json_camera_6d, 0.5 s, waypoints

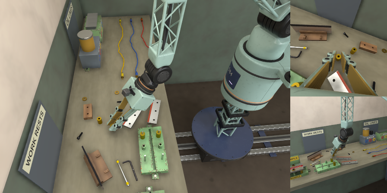R -147 128 935, -59 69 42, -41 -70 58, 19. Base. Camera 849, 0 -64 -77
{"arm": {"position": [-0.147, 0.128, 0.935], "rotation": [-0.699, -0.171, -0.695, -0.408, -0.702, 0.584], "gripper": 0.019}, "base": [0.000, 0.000, 0.000]}

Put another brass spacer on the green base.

{"arm": {"position": [-0.021, 0.181, 0.787], "rotation": [-0.610, -0.066, -0.790, -0.596, -0.619, 0.511], "gripper": 0.014}, "base": [0.000, 0.000, 0.000]}
